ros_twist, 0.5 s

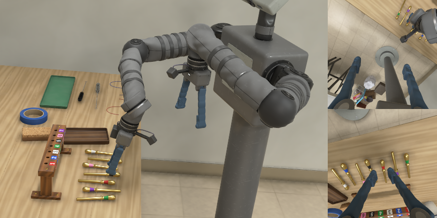R 565 49 73, 23 -10 -97, 39 92 -1, 32. L 369 192 327, 0 0 -100, 6 -100 0, 124. Camera 1088 1539 1067, -38 -82 -43, -92 37 10

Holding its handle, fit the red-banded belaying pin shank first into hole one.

right_twist: {linear: {x: 0.002, y: 0.000, z: -0.014}, angular: {x: 0.00, y: 0.00, z: 0.00}}
right_gripper: {position: 0.032}
left_twist: {linear: {x: 0.000, y: 0.000, z: 0.000}, angular: {x: 0.00, y: 0.00, z: 0.00}}
left_gripper: {position: 0.124}
